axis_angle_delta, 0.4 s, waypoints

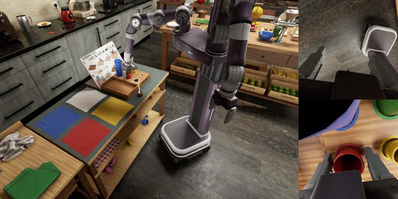R 430 -430 70, 10 -15 -98, -82 -57 0, 70. L 261 485 336, 0 0 -100, 0 -100 0, 94. Base. Camera 799 868 931, -31 -69 -66, -91 42 -2

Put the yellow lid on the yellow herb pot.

right position: -0.1 0.2 1.7; rotation: -0.84 0.36 0.39 0.2
left position: 0.1 0.0 0.0
